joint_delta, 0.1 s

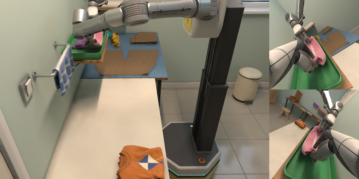R joints 102 47 -131 76 11 47 72, 694 -105 434, 0 15 -99, -1 99 15, 0, tips 17 40 134, 17 62 134, 7 48 68, -11 46 60. L joints 87 49 -102 69 -21 50 94, 693 84 433, -1 -16 -99, -1 99 -16, 0, tips 17 -41 133, 17 -62 134, 7 -48 68, -11 -47 60. Torso joints 942. Base. Camera 449 1387 984, 0 -82 -57, -100 1 -1

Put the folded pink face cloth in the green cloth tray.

R453495545467456499516500t501515495i502487495m500499501r500499501 L479483500477502496480500t501487495i502512495m500500500r500501500 B500500500
